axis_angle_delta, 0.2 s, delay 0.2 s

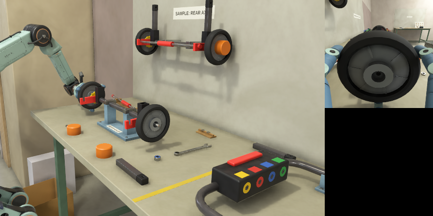R 468 -78 100, 1 -100 0, -86 -1 -50, 132, tips 0 -75 147, 64 37 147, -64 36 147. Base. Camera -116 -1439 422, 58 77 -25, 80 -60 2

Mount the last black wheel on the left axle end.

position: 0.1 -3.3 0.0; rotation: 0.84 -0.20 -0.51 0.2; gripper: 11.7; thumb: 0.0 3.0 0.3; index: -4.1 -2.4 0.1; middle: 4.1 -2.3 0.1
base: 0.0 -0.1 -0.2
